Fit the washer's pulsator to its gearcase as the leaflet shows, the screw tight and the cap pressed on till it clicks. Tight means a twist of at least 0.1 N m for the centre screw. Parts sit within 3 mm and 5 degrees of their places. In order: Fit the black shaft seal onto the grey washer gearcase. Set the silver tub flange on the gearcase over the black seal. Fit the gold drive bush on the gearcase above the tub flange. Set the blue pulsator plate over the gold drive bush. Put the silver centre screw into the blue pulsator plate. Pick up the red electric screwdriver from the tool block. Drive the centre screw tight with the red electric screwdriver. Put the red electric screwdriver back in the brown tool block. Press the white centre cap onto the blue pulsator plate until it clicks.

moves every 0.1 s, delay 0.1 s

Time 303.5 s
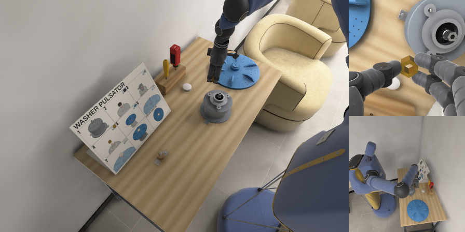C556 R546689440499600501470501404016t500481676i515520678m485519678e641572484

R513494464499518499500e496496498
R511500468499517500500e495501500
R508508477499511500500e494505502
R504512487499505500500
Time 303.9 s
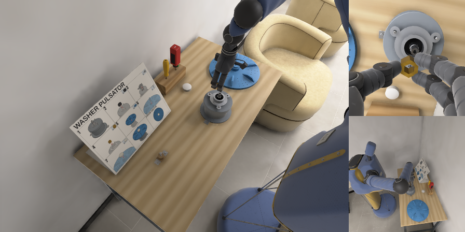C556 R552686425499600501446501416016t500481676i515520678m485519678e638567481

R501509494
R500504498
R500499499
hold
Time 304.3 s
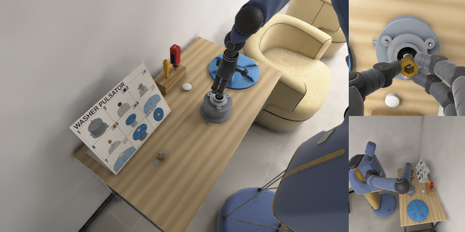C556 R553691422499600501442500418016t500481676i515520678m485519678e636569482

hold
hold
R500500499
R501501499
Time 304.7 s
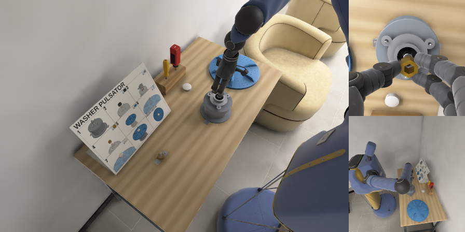C556 R553690422499600500442500418016t500481676i515520678m485519678e636569482

R501502499500501501500
R501503499
R501502499
R500501499
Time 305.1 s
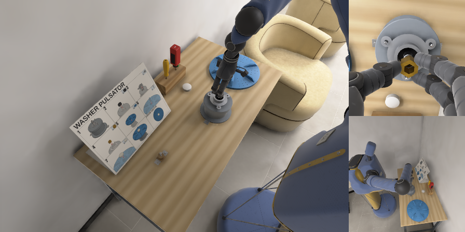C556 R553692422498600500442499419016t500481676i515520678m485519678e637570482

R500500499
R500500499
hold
R500500498
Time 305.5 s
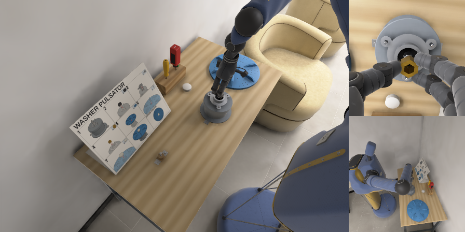C556 R553692422498600500442499419016t500481676i515520678m485519678e636571483

R500501498
R500501499
R500501499
R501502499
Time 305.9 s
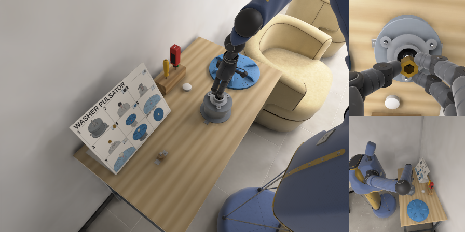C556 R553693422498600500442499419016t500481676i515520678m485519678e636571483

R501503498
R500503498
R500504498
R500504499
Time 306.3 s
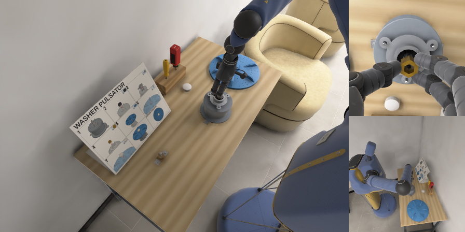C556 R553695422498600500442499419016t500481676i515520678m485519678e635572483

R501504499
R501504499
R500504498
R500504498
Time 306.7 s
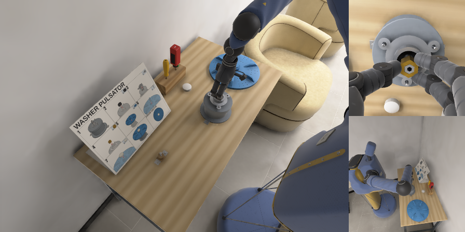C556 R553697422498600500442499419016t500481676i515520677m485519678e635574484

R500499499
R500498499
hold
hold
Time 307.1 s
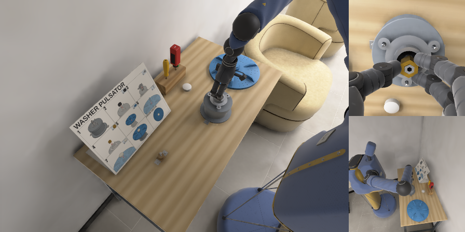C556 R553697422498600500442499419015t500481676i515520677m485518678e635574484

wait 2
Rt500509497i500493498m500493498
R501499498t500504499i500497499m500497499
Rt500499500i500501500m500501500
Rt500498500i500502500m500502500
Rt500497500i500503500m500503500
Rt500496500i500504500m500504500
Rt500489500i500511500m500511500
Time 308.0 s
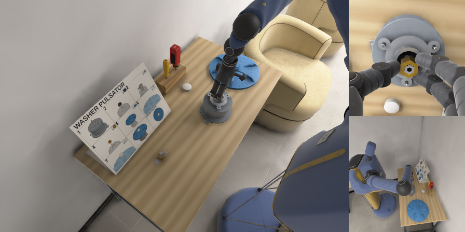C556 R553697422498600500442499419020t500479677i515522678m485521678e635574484

Rt500481500i500520500m500521499
Rt500480500i500519500m500522499
Ri500512500m500514500
hold
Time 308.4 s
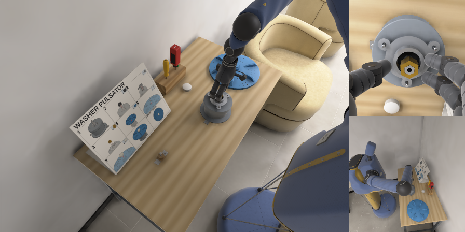C556 R553698422498600500442499419054t500462677i515539678m485538678e635574484

hold
R500498499
R500488499m500499500
R501475500
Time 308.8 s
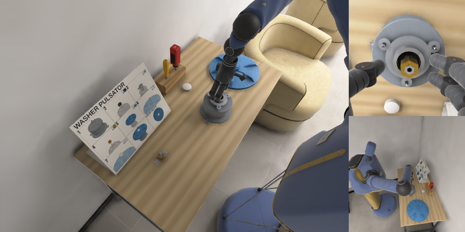C556 R553697422498600500442499419066t500455677i515543678m485544678e635574484

R507472512500498500500
R515477528500497500500e541497505
R521489540500496499500e546505508
R523499545500495499500e545512509
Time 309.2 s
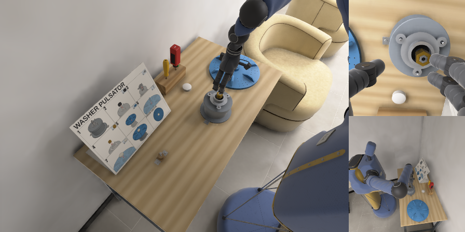C556 R557687431498600500444499417065t500455677i515543678m485544678e645571484

R523507545500494499500
R523510545501494500500
R523512544502495500500e538521507
R523512544502495499500e535518505
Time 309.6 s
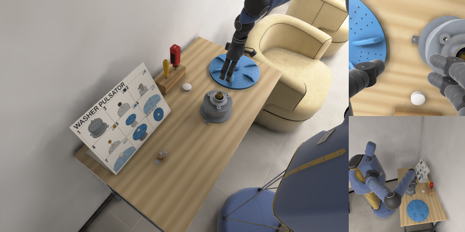C556 R567691450498600499452498413065t500455677i515543678m485544678e664578488

R523511543501494499500e533519504
R523512544501494499500e533521504
R523513545501495499500e532520503
R523513544502495500500e529519501
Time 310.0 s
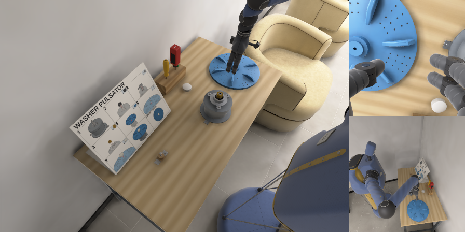C556 R577696470499600499459499409065t500455677i515543678m485544678e679586490

R521514542502495500500e525516500
R519514538502495499500
R516513532501496499500
R514513526501496500500
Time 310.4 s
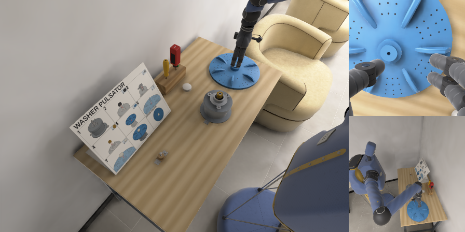C556 R585703487500600499466499406065t500455677i515543678m485544678e690593490

R510513518
R506511511502499500500
R503506504
R501501500
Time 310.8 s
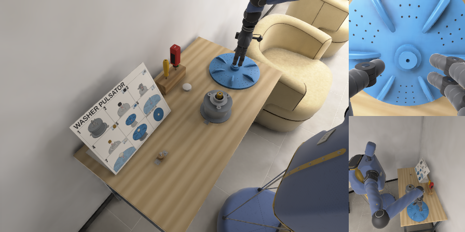C556 R589709495500600500469500405065t500455677i515543678m485544678e694598490

hold
hold
R498508498500499500500
R496518498500498500500e491504503
R497521499e491505503
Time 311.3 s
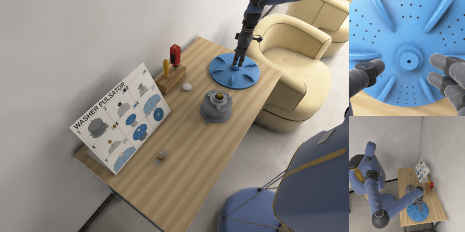C556 R589710495500600500469500405065t500455677i515543678m485544678e694598491

R499519499500499500500e495508503
R500516499e498508502
R500511499
R500505498
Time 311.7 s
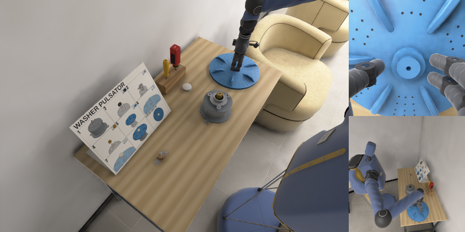C556 R588719495500600500471500404065t500455677i515543678m485544678e691600492

hold
hold
hold
Rt500505500i500495500m500495500
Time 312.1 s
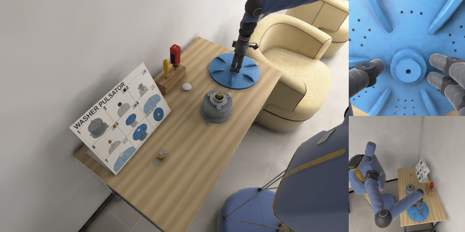C556 R588721495500600500471500404065t500455677i515543678m485544678e691601492

hold
R500498499t500505500m500495500
Rt500505500i500495500m500495500
Rt500505500i500495500m500495500
Rt500505500m500495500
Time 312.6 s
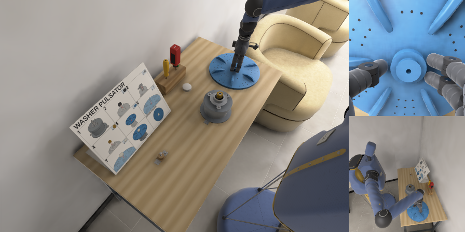C556 R588721495500600500471500404055t500461677i515538678m485538678e691601492

Rt500505500i500495500m500495500
Rt500505500i500496500m500495500
Rt500500499i500495500m500495500
Rt500506498i500496499m500496499
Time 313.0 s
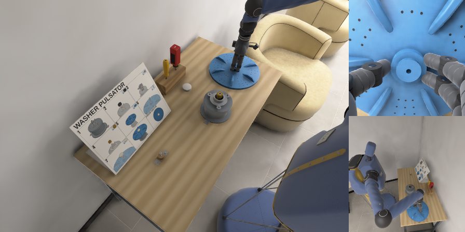C556 R588721495500600500471500404046t500464677i515532678m485533678e691601492

Rt500518494i500488496m500487496
Rt500530489i500480493m500479493
R500491499t500532488i500478493m500477493
R500477498m500477493
R499464496
R498454494e504484495
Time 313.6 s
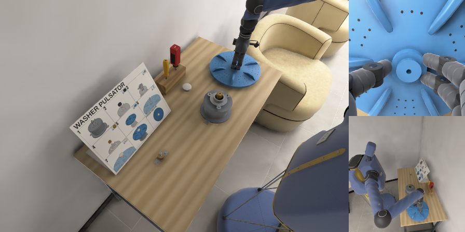C556 R588716495500600500471500404042t500467676i515532677m485532678e692600491

R496452490500501500500
R493454486500502500500
R491458481500504499500
R488460476500504499500e489480497
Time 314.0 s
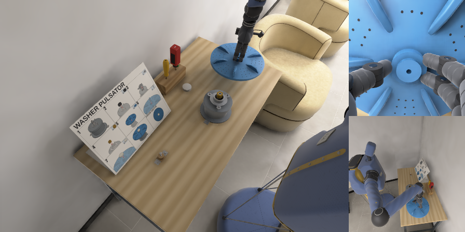C556 R586697491499600500469500405042t500467676i515532677m485532678e693593489

R485465470500504500500e486477496
R483470465499505500500e483469493
R483475462499505500500e480470492
R482479461500504500500e479477494
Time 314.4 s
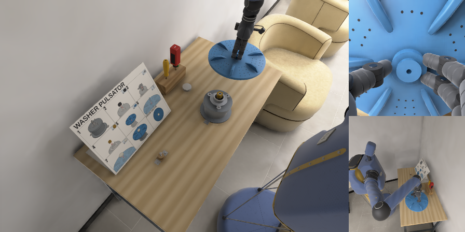C556 R580684478500600500462500408042t500467676i515532677m485532678e688582487

R481484460500504500500e477484497
R480486459499505500500e475485497
R481488459499505500500e475486497
R481488458499504500500e474487496
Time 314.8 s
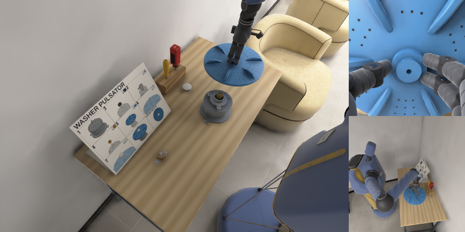C556 R572678462500600501456501410042t500467676i515532677m485532678e677572485

R480488457499504500500e472486495
R480488458499505500500e473487495
R480489458499505501500e472488494
R480492457499505501500e471489494
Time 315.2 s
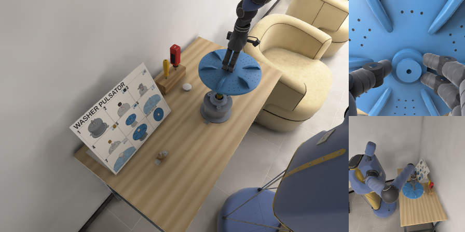C556 R564674444500600501449501414042t500467676i515532677m485532678e664565482

R481497458499504500500e468492494
R481503459499504500500e466496495
R484510466499504500500e469501497
R488516475499503501500e476507501
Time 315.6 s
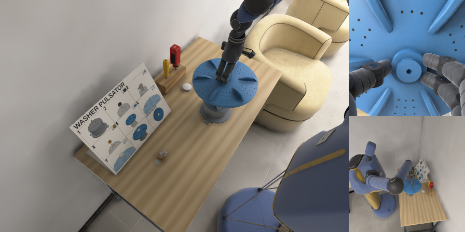C556 R556675427500600501444501417042t500467676i515532677m485532678e648560479

R493520484499502501500e483511504
R497518492e490512505
R499512497e496510505
Re501506503
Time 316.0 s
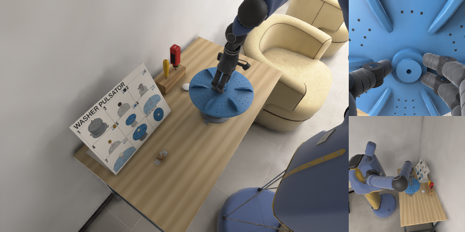C556 R553684422500600500442500419042t500467676i515532677m485532678e639562479

R501498498
hold
hold
hold
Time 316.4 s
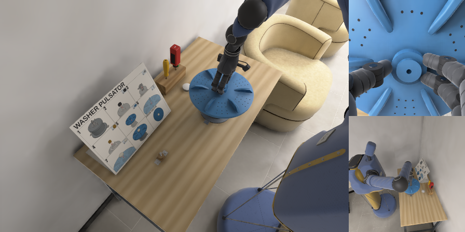C556 R553684422500600500442500419042t500467676i515532677m485532678e639563479

R500498499
R500500499
R500501499500500501500
R500501499
R501501498
R500501498
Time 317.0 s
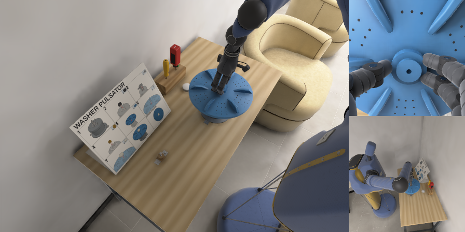C556 R553685422499600500442499419042t500467676i515532677m485532678e639564480

R500501498
hold
R500499499
hold
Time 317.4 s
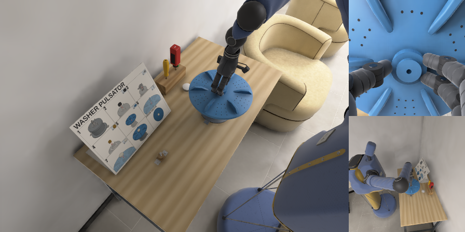C556 R553687422499600500442499419042t500467676i515532677m485532678e638565480

hold
R500499498
hold
R500500498
hold
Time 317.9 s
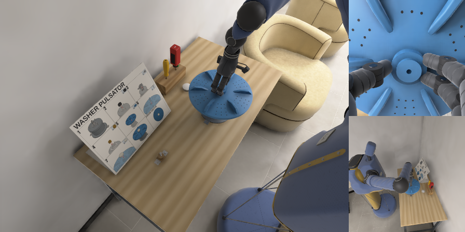C556 R553687422499600500442499419042t500467676i515532677m485532678e638565480

R500502499
R500505499
R500498499t500529490i500477493m500476492
R500497499
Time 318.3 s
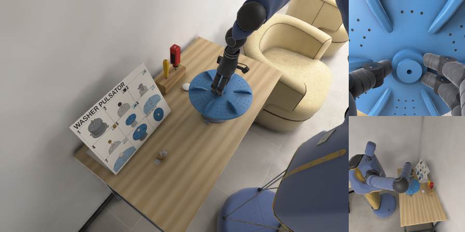C556 R553687422499600500442499419042t500468675i515532677m485532678e638565480

hold
hold
hold
hold
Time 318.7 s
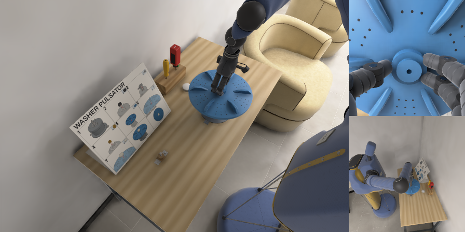C556 R553687422499600500442499419042t500468676i515532677m485532678e638565480

hold
R501497498
R501496498
hold
hold
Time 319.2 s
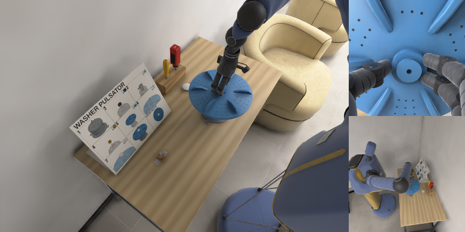C556 R553687422499600500442499419042t500468676i515532677m485532678e638565480

R500499499
hold
R500499498
R500499498
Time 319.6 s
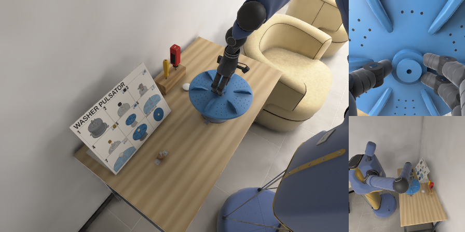C556 R553687422499600500442499419042t500468676i515532677m485532678e638565480

hold
R500500499
R500502499
R500504498
